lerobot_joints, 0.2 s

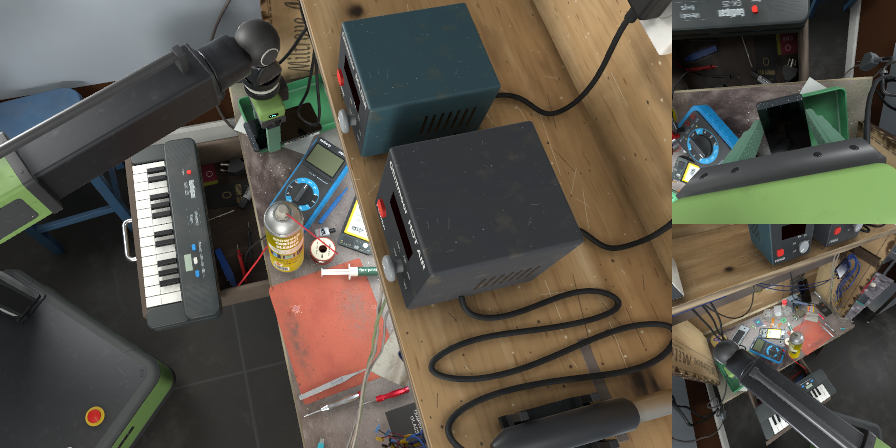R joints -70 263 0 -90 -165, 321 733 64, -1 0 -100, -81 59 1, 73. Torso joints 581. Camera 711 268 1024, -16 35 -92, 86 52 5
{"j1.pos": -69.6, "j2.pos": 262.9, "j3.pos": 0.4, "j4.pos": -90.3, "j5.pos": -164.5, "grip.pos": 66, "t1.pos": 580.7}

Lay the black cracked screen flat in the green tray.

{"j1.pos": -70.4, "j2.pos": 273.3, "j3.pos": 0.4, "j4.pos": -90.3, "j5.pos": -163.7, "grip.pos": 62, "t1.pos": 580.7}
